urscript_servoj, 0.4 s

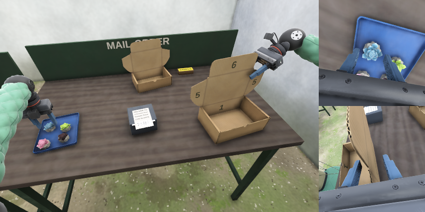R joints 90 47 -74 88 134 -73 -55, 847 -156 1032, -9 81 -58, 100 9 -3, 50. L joints 107 52 -119 47 108 -85 -3, 917 760 864, 0 0 -100, 9 -100 0, 56. Torso joints 469. Base. Camera 313 350 1416, 73 -14 -67, -21 -98 -3
servoj([1.5663, 0.8190, -1.2957, 1.5343, 2.3330, -1.2685, -0.9531]) # right
rq_move(140) # right
servoj([1.8673, 0.9087, -2.0809, 0.8166, 1.8922, -1.4867, -0.0573]) # left
rq_move(125) # left
set_torso([0.469])
set_base([0.000, 0.000, 0.0000])

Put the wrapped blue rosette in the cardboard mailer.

servoj([1.5649, 0.8201, -1.2956, 1.5353, 2.3330, -1.2677, -0.9543]) # right
servoj([1.8452, 0.9085, -2.0952, 0.8196, 1.9072, -1.4557, -0.0591]) # left
rq_move(139) # left
set_torso([0.471])
set_base([0.000, 0.000, -0.0001])
